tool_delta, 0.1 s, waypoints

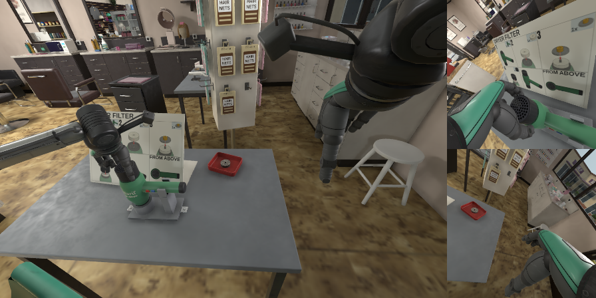R 158 186 239, 0 100 0, 37 0 93, 96, tips 15 -12 123, 21 106 124, 4 106 125, -13 107 122, -28 104 102. L -307 352 395, 1 100 -1, 66 -1 -75, 65, tips 15 -7 124, 23 -87 125, 7 -87 125, -10 -40 66, -21 -39 60. Base. Camera 542, -3 59 81, 100 5 0

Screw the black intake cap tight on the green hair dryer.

R499500500 L500499500501499406499t501502500i500500500r500500500l500500499 B500500500
